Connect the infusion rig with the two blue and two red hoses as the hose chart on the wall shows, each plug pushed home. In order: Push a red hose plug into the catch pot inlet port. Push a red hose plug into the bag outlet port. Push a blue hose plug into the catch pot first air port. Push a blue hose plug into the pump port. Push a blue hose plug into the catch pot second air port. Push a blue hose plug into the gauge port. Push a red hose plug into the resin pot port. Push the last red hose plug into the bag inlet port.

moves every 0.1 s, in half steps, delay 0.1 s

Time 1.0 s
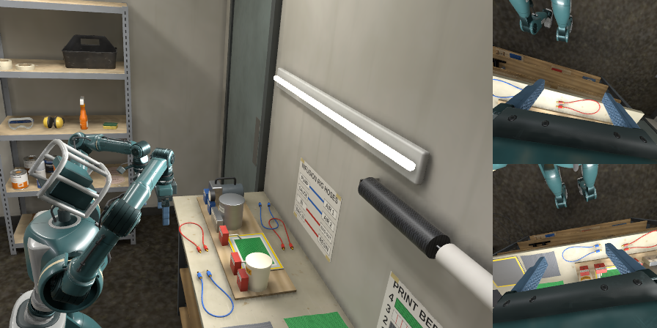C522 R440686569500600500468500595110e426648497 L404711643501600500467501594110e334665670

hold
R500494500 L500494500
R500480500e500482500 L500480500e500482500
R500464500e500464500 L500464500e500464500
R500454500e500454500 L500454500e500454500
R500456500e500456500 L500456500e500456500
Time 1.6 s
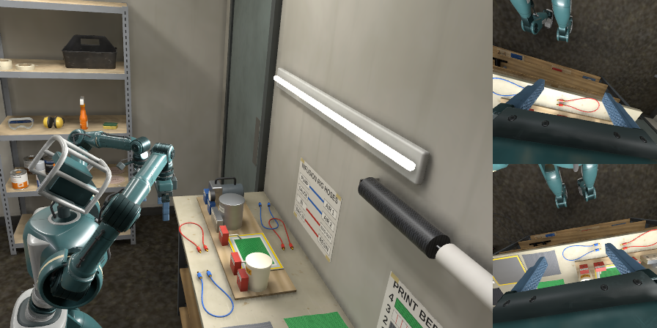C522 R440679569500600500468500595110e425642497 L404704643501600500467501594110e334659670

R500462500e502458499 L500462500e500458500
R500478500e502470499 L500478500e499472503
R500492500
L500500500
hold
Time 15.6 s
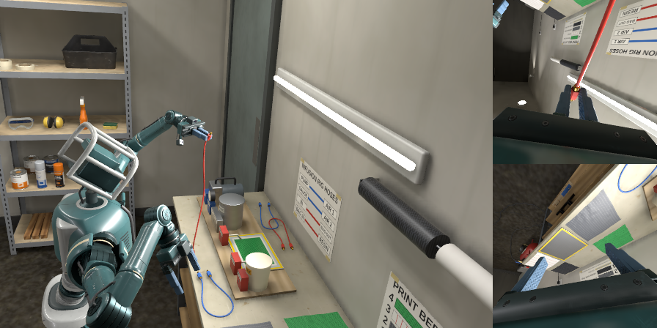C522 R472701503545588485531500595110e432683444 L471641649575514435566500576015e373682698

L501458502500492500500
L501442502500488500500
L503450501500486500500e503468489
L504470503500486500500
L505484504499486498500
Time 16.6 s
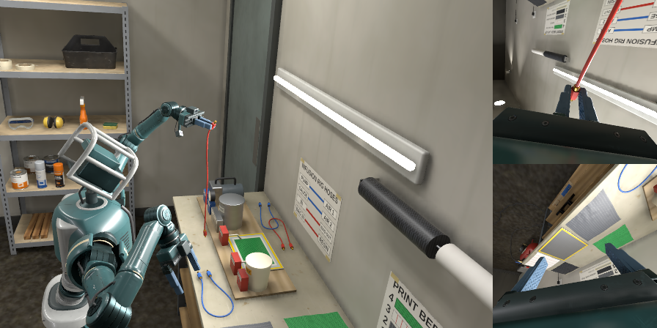C522 R472701503545588485531500595110e432683444 L477628650588513454547500589015e376672695

L542480502500486500500
L548482501500486500500
L551486502500486500500
L556492502500486500500e525468479
L564496501500486500500
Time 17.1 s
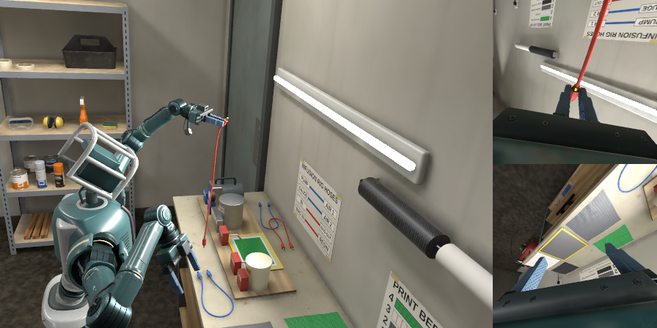C522 R472701503545588485531500595110e432683444 L489624650592514464536500593015e383665690

L573498501500484500500
L581502502500484500500
L582502501502486499500
L580500500502486499500
L575500500500486500500e549476460
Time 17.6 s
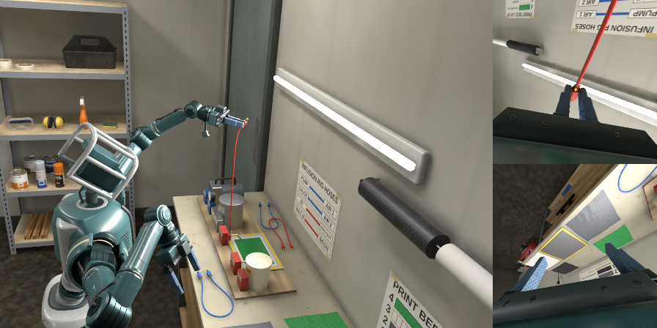C522 R472701503545588485531500595110e432683444 L512624649596514477523500597015e397659681

L573500501500486500500e548476455
L569498501499486498500
L564498501499484498500
L557500501500484500500
L548498501502486499500
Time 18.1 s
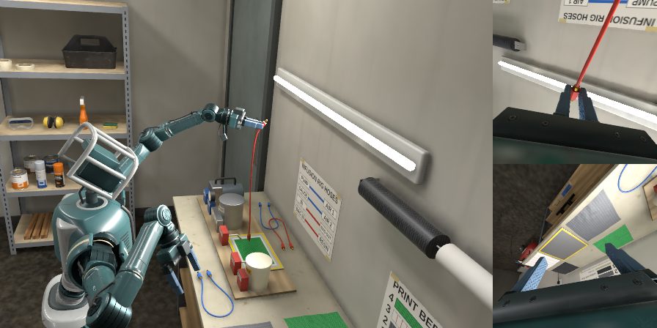C522 R472701503545588485531500595110e432683444 L529624649599514490510500599015e409654670

L540498503500486500500
L536500503500486500500
L530500502500486500500
L524500503500486500500
L517498502500486500500
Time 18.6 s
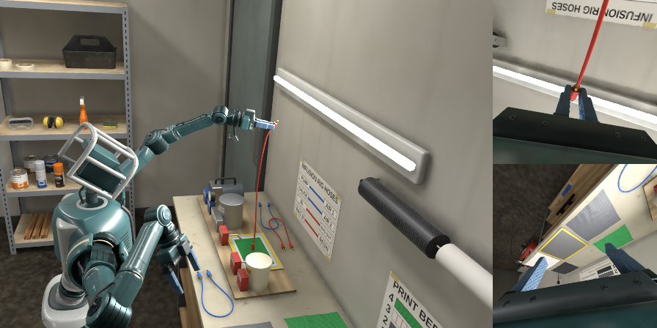C522 R472701503545588485531500595110e432683444 L537624650599514501499500600015e417653660

L511498503500486500500
L499506503502490499500
L483522502502494499500e470486521
L463540504e446484543
L440556503497500504500e429486557
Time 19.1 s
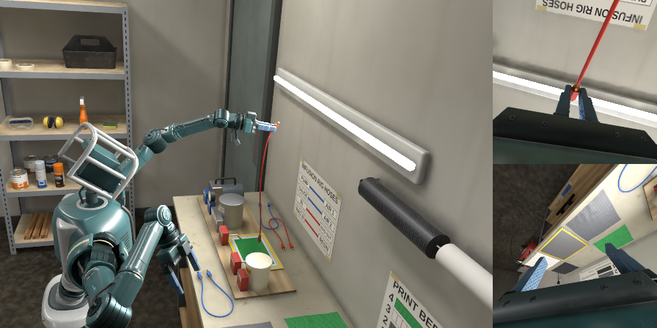C522 R472701503545588485531500595110e432683444 L535629650599513509491499600015e412650662

L428562503497500506500e423492560
L420562503499500510500e425498555
L419564506498500513500e429504550
L423570510499498514500
L432576514499498514500
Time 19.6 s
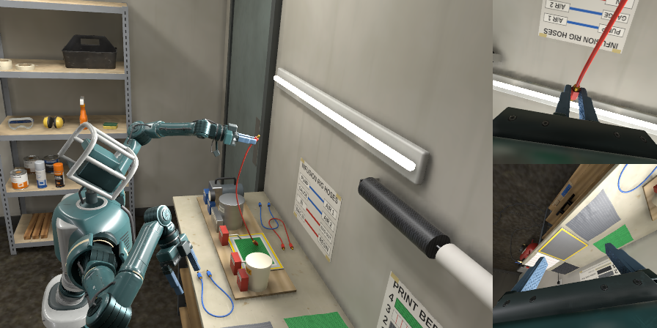C522 R472701503545588485531500595110e432683444 L513648652597522510490500600015e393650676

L437584518499498514500
L441584521498498513500e461546549
L444586522498498513500
L446586523499498514500
L446586523499498514500
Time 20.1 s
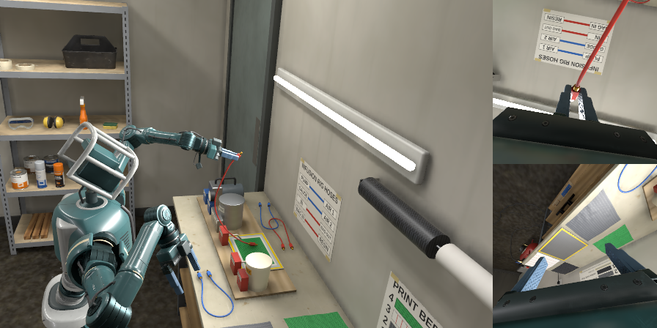C522 R472701503545588485531500595110e432683444 L499668658594532511489500599015e381661688

L449586523498500513500e463558536
L451588527498500513500
L453590530498498517500
L454590532496496523500
L452594533496494530500
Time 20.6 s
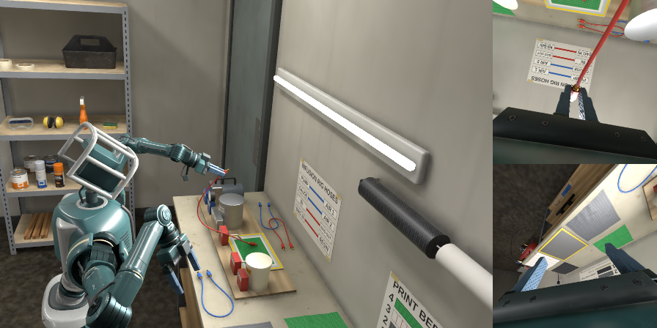C522 R472701503545588485531500595110e432683444 L486691666588546512487500599015e371675696

L455592534496494534500
L457596537493494538500
L458596539492494539500
L459594541493492538500
L457594542493492538500e495532507
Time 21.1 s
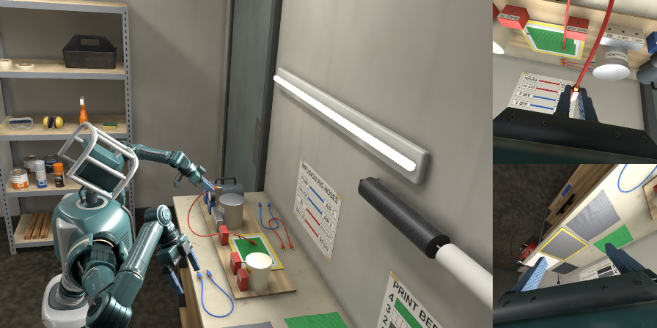C522 R472701503545588485531500595110e432683444 L473718677566574514480499598015e367683698

L459594541491492537500
L462594539491494537500
L471592534492494532500
L476596531495494523500
L487596526497494515500
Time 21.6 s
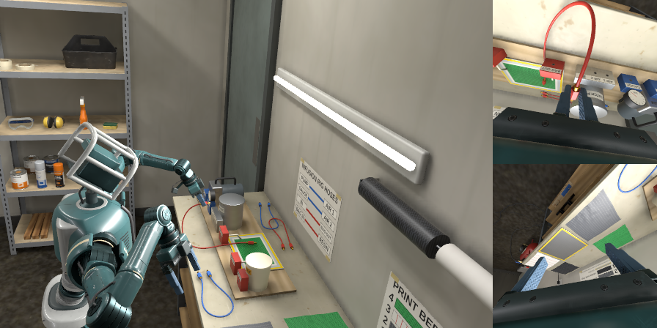C522 R472701503545588485531500595110e432683444 L465743687542590511475500597015e369689699

L494600522499496507500e509528504
L502596517e514534504
L507590512502498499500e517522502
L509576509502496499500e525512500
L509556504
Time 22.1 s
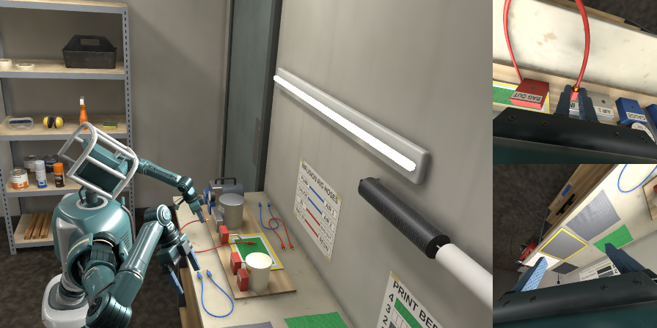C522 R472701503545588485531500595110e432683444 L467766690540591512472499596015e373694700

L506536503
L503516501
hold
hold
hold
hold
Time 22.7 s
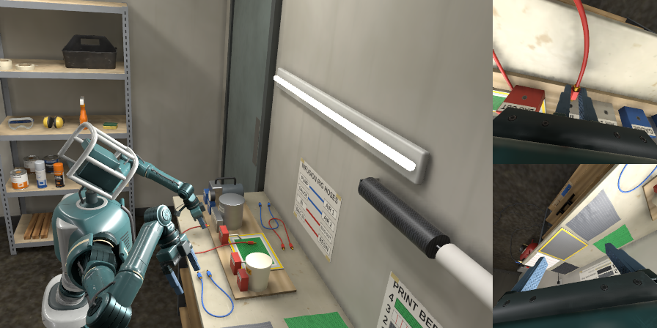C522 R472701503545588485531500595110e432683444 L467769690540591512472499596015e375695700

L513504507
L525506512
L530508513500498500500
L530506513
L527506512
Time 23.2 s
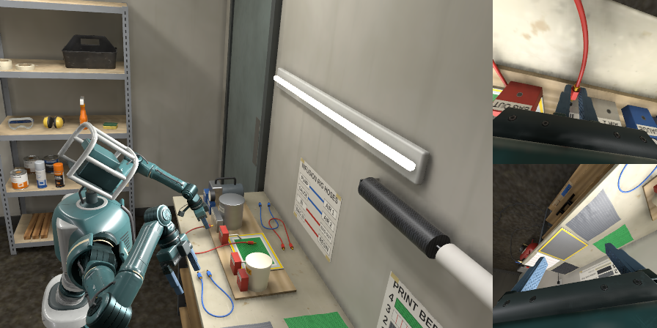C522 R472701503545588485531500595110e432683444 L473771692540591512471500596015e381695699

L525506512
L521504509
L526500511
L532500512
L538500516
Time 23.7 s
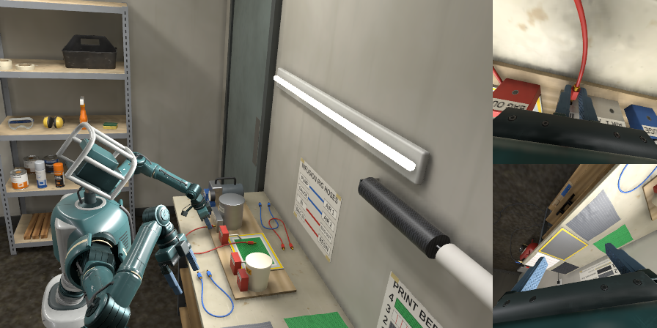C522 R471701502546588486531500595110e432683444 L475772693537592512471500596015e385695698

L544500517
L549496519
L552494520
L550494516
L556494519e527496492
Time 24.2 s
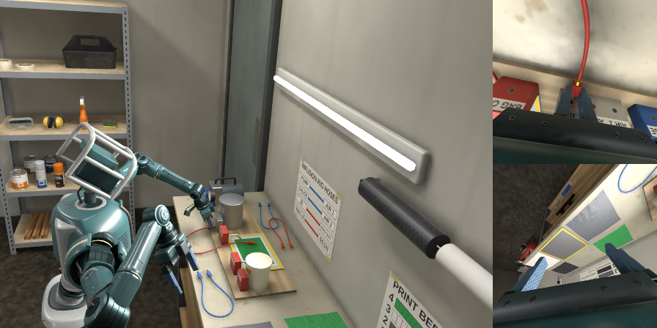C522 R471701502546588485531500595110e432683444 L479773695536593511471500596014e389696698

L553492519e527492492
L545492516e519494494
Le516502496
hold
hold
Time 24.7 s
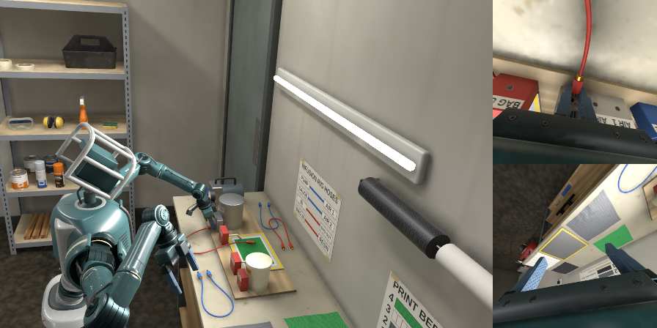C522 R471701502546588485531500595110e432683444 L479773695534593511472500596013e391695697

hold
hold
hold
hold
hold
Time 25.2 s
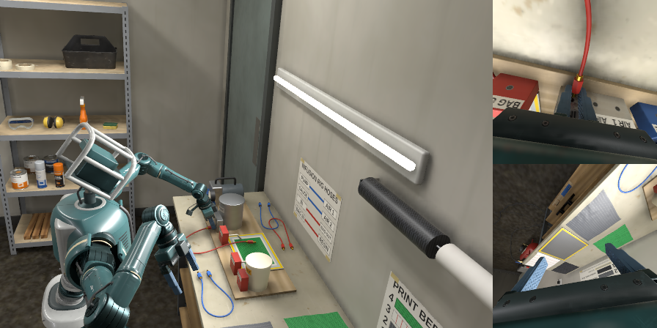C522 R471701502546588485531500595110e432683444 L479773695534593511472500596013e391695697

hold
hold
hold
hold
hold
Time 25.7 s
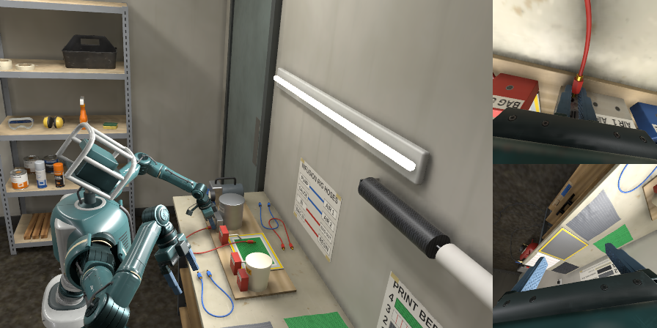C522 R471701502546588485531500595110e432683444 L479773695534593511472500596013e391695697

hold
hold
hold
hold
hold
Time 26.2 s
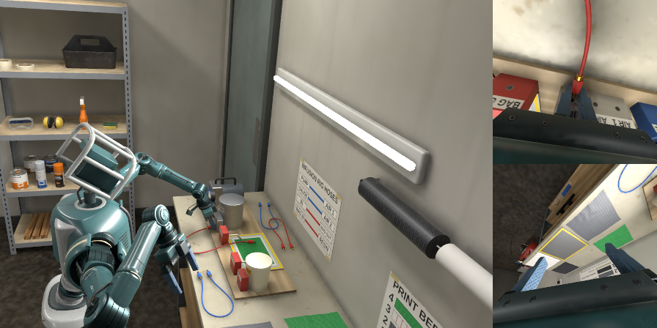C522 R471701502546588485531500595110e432683444 L479773695534593511472499596013e391695697

hold
hold
L532494512503498489500
L517496507502498492500
L501498502502500495500
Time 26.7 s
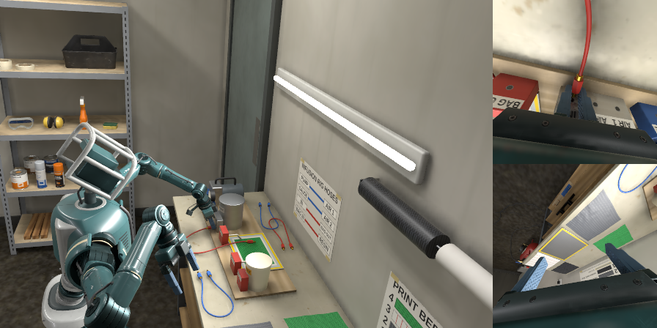C522 R472701503545588485531500595110e432683444 L479773695535593511471500596013e390695697

L486498496499500498500
L472500490497500506500
L458504486494500515500
L458504486494500519500
L461508487494500519500
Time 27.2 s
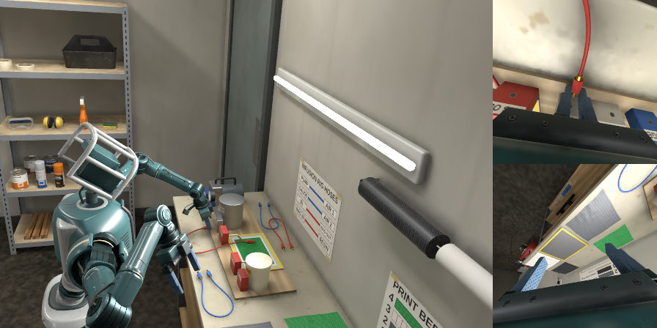C522 R472701503545588485531500595110e432683444 L472773693527596508471500596013e386695698

L468516488495500512500
L476526490497500506500
L483528493
L490526494
L496514497
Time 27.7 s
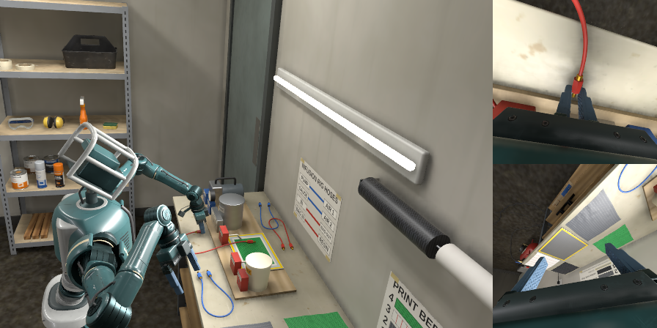C522 R472701503545588485531500595110e432683444 L466779690521598506471501596013e385696699

hold
L500500500
hold
hold
L500500500500500500510
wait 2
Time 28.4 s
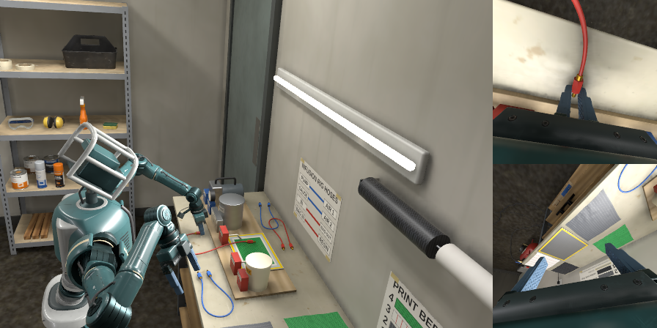C522 R472701503545588485531500595110e432683444 L466780690521598506471500596021e385697699

hold
hold
hold
L497502499503500496500
L493502499505500488500
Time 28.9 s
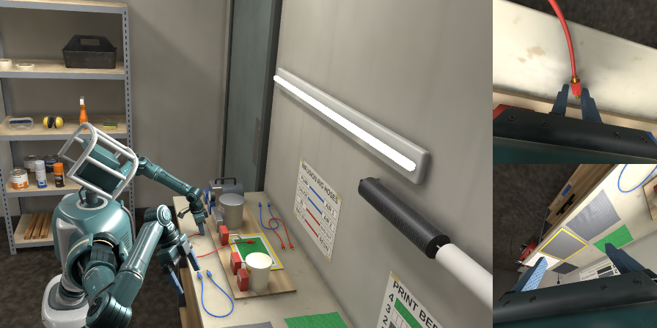C522 R472701503545588485531500595110e432683444 L466780690522597506471500596023e384697699

L489502497505500484500
L486500496506500481500
L486500496506500481500
L486502496507500483500
L489502497504500486500
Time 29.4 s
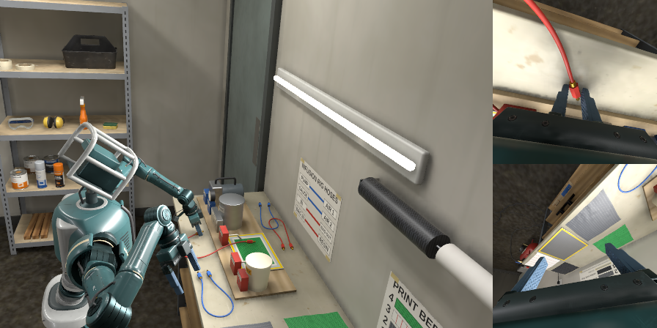C522 R472701503545588485531500595110e432683444 L463779689537592511471500596024e374699700

L494502497502500495497
L497504499500500500496
hold
L498504501500500500503
hold
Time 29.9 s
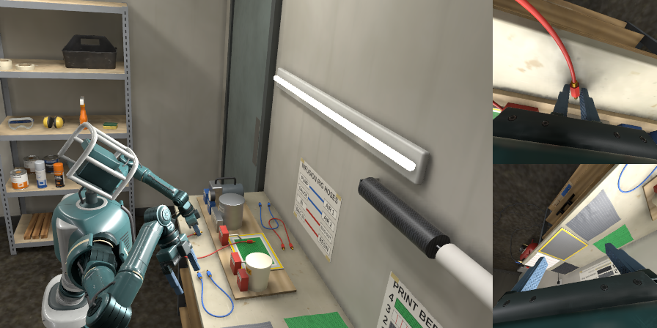C522 R472701503545588485531500595110e432683444 L462779689541590512471500596020e372699700

hold
hold
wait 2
L498504496499486503505
L496504497499470503500
L495504496500464500500
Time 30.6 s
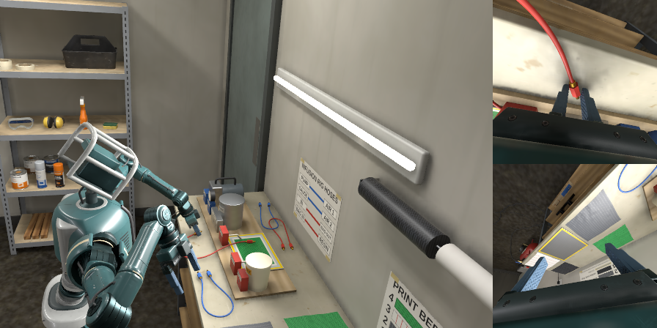C522 R472701503545588485531500595110e432683444 L461779689540590515464500593027e373699700

L497504495500464500500
L495504496500464500500
L495504496498462501500
L494504494498462501500
L495504496501466502500
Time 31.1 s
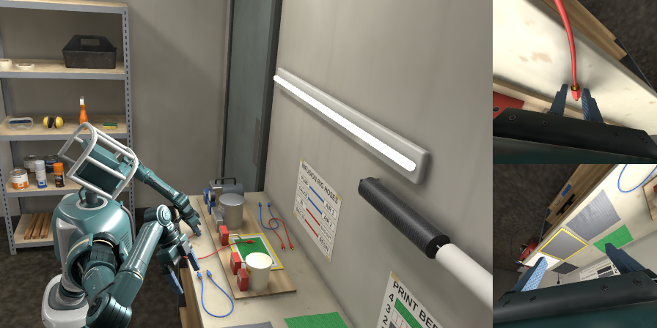C522 R472701503545588485531500595110e432683444 L460779688532590528433501574027e378700700

L498504496501478502500
hold
hold
hold
hold
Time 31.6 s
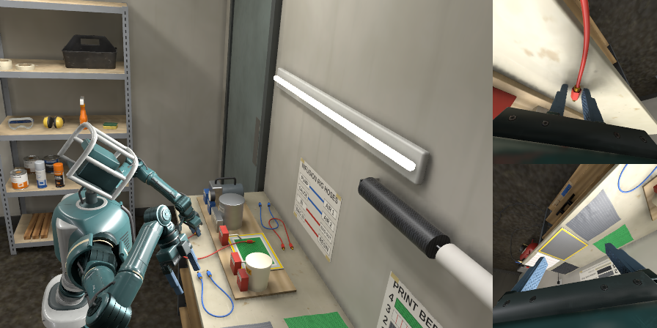C522 R472701503545588485531500595110e432683444 L459779688529590532426500567027e380700700

L502504499498500501473
hold
hold
L496504502
hold
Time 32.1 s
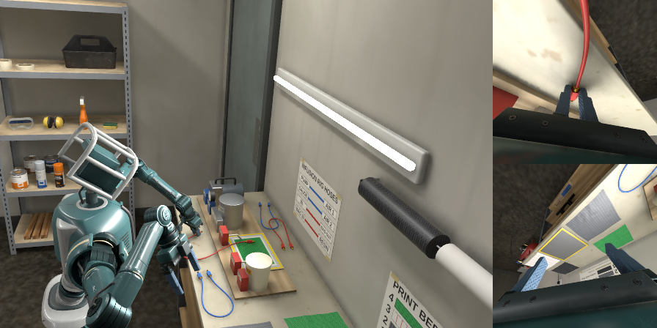C522 R472701503545588485531500595110e432683444 L460779687529591531426501567015e380700700

hold
L497504504501500502500
hold
L498496501501506502500
L498482501501514502500
L504466500500524500500
L509456500499530498500
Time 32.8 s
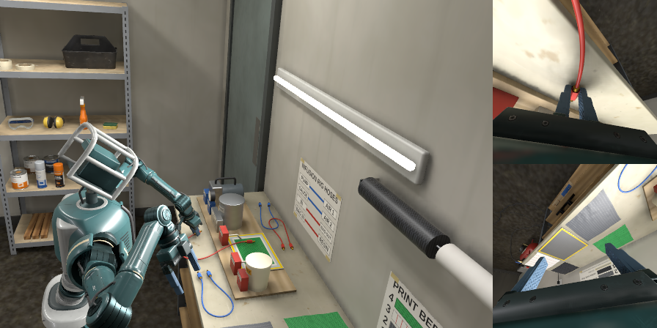C522 R472701503545588485531500595110e432683444 L459777688530591529431500572015e377699700

L516460500499532498500
L523474501500532500500
L529488503500534500500e508490498
L531496503500534500500
L530500504500532500500
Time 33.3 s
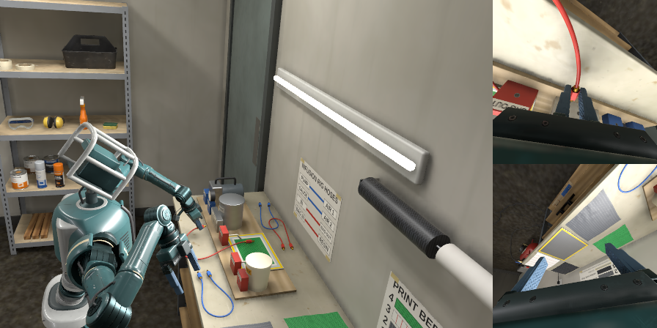C522 R472701503545588485531500595110e432683444 L465770688538590519455500589015e375697700

L525502504500528500500
L518500504500520500500
L509500500
L502500499
hold
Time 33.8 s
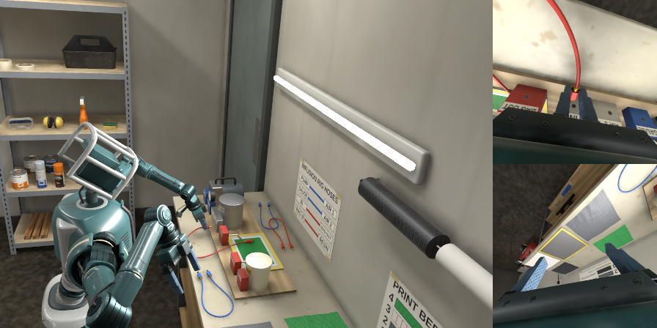C522 R472701503545588485531500595110e432683444 L470770688541591512471500596015e377697700

hold
hold
L509500513
L518500524500502500500
L520500521
L517500511
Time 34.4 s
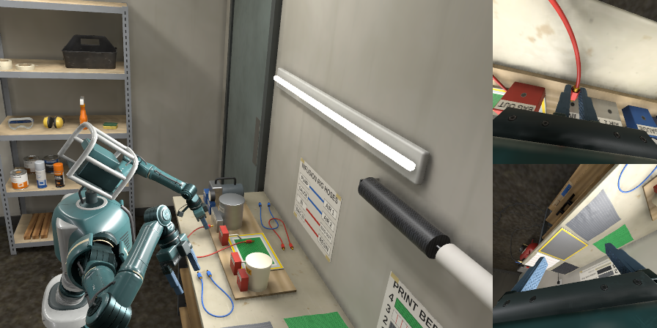C522 R472701503545588485531500595110e432683444 L472770691540591512472500596015e379697700

L516498505
L516498505
L515500506
L519502506499500498500
L523502508
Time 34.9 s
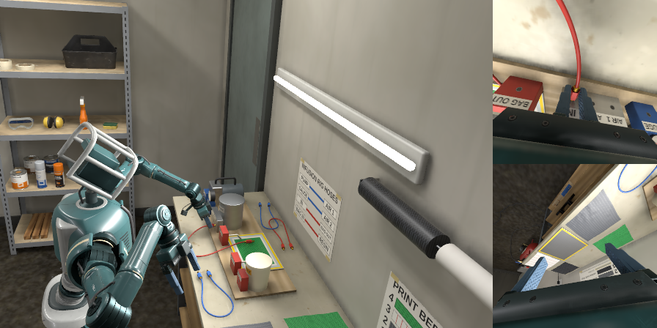C522 R472701503545588485531500595110e432683444 L476770693541591512472500596015e383697699

L523500508
L528502510
L531502511
hold
hold
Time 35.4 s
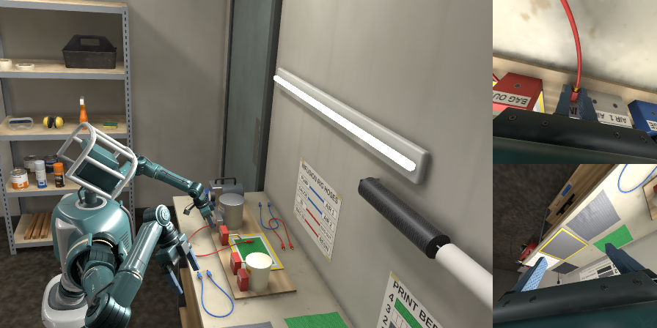C522 R471701503546588485531500595110e432683444 L478770693539592511472500596015e385697698

L524500507
hold
L523500508
L516500505
L508500502
L502500499
L496500497
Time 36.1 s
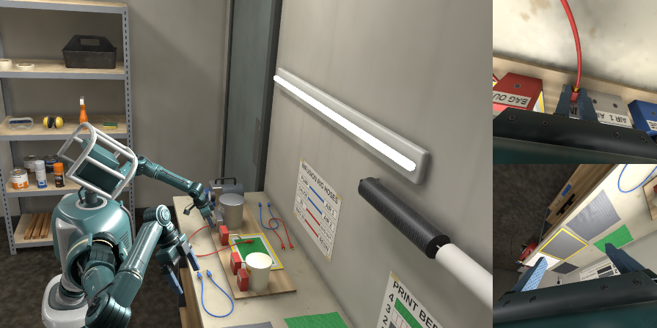C522 R472701503545588485531500595110e432683444 L478770693540591511472500596015e384697699

L496500497
hold
hold
L499500498500500500513
L502500499
